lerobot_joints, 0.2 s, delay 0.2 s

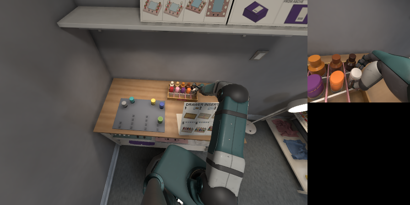R joints -18 62 81 -6 37, 728 247 83, 9 41 -91, 98 -19 1, 46, tips 15 16 124, 23 77 125, 7 77 125. Torso joints 713. Base. Head 35 58. Camera -3 213 850, 43 30 -85, 58 -82 0
{"j1.pos": -17.7, "j2.pos": 61.8, "j3.pos": 80.7, "j4.pos": -6.3, "j5.pos": 37.0, "grip.pos": 48, "thumb_x.pos": 15.1, "thumb_y.pos": 16.4, "thumb_z.pos": 124.2, "index_x.pos": 23.4, "index_y.pos": 77.3, "index_z.pos": 125.4, "middle_x.pos": 6.6, "middle_y.pos": 77.4, "middle_z.pos": 125.1, "t1.pos": 713.0, "forward.pos": 0.0, "left.pos": 0.0, "turn_left.pos": 0.0, "pan.pos": 35.3, "tilt.pos": 58.1}

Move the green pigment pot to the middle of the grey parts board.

{"j1.pos": -18.5, "j2.pos": 50.9, "j3.pos": 87.5, "j4.pos": -1.7, "j5.pos": 35.3, "grip.pos": 48, "thumb_x.pos": 15.3, "thumb_y.pos": 16.5, "thumb_z.pos": 124.2, "index_x.pos": 23.4, "index_y.pos": 77.1, "index_z.pos": 125.3, "middle_x.pos": 6.6, "middle_y.pos": 77.4, "middle_z.pos": 125.0, "t1.pos": 713.0, "forward.pos": 0.1, "left.pos": 0.0, "turn_left.pos": 0.0, "pan.pos": 35.2, "tilt.pos": 58.1}
